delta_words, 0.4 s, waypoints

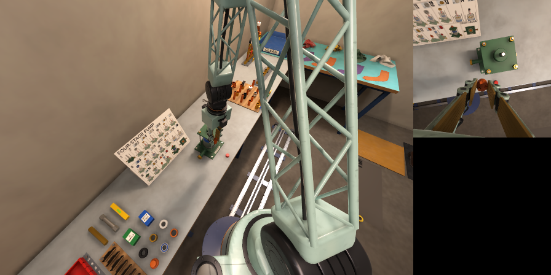R 46 713 493, 0 100 0, 78 0 63, 32. Base. Head -2 55. Camera 1762, 0 82 58, 100 0 0

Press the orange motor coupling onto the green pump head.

R left 19 up 50 away 79 ccw 16 close 25 B500500500
